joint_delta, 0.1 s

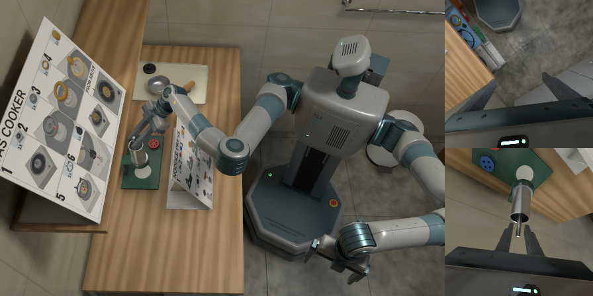R joints 103 -4 89 126 124 82 89, 488 -654 256, 56 -43 -71, 60 80 0, 30. L joints 119 28 -101 82 115 -97 53, 646 161 347, 0 0 -100, 0 100 0, 128. Torso joints 655. Base. Camera 1101 -14 1505, -50 -22 -84, -45 89 4

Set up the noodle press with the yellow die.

R501501499501498501499500 B500500500
